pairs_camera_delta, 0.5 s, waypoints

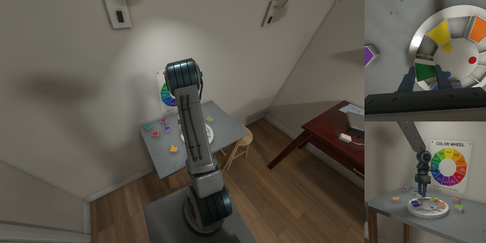R 28 52 903, 0 69 72, 100 2 -2, 40. Base. Camera 750, 0 -69 -72

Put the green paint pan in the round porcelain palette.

position x=-1 y=+9 z=+10 rotation rx=+0.0 ry=+0.0 rz=+0.0 grip=-6 | base forward=+0 left=+0 turn_left=+0.0
